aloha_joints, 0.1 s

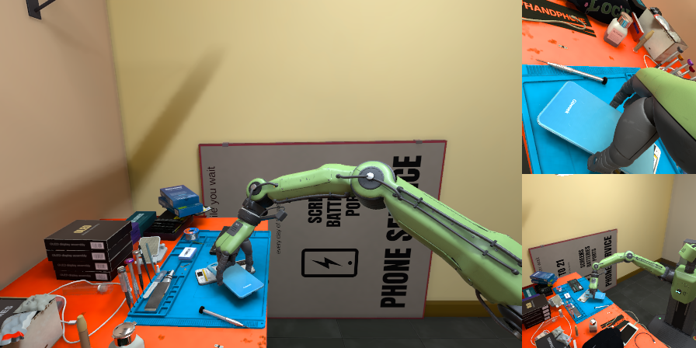R joints -42 129 53 59 103, 554 -523 47, 1 -3 -100, 85 53 0, 49, tips 15 3 125, 15 91 125, 6 44 71, -10 40 63. Torso joints 366. Camera 561 182 491, -11 -96 -25, -99 12 -2
[-0.741, 2.245, 0.930, 1.036, 1.802, 0.51, 0.015, 0.003, 0.125, 0.015, 0.091, 0.125, 0.006, 0.044, 0.071, -0.010, 0.040, 0.063, 0.366]

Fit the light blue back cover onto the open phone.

[-0.744, 2.244, 0.933, 1.031, 1.799, 0.48, 0.015, 0.005, 0.125, 0.015, 0.090, 0.126, 0.006, 0.044, 0.071, -0.010, 0.040, 0.062, 0.379]
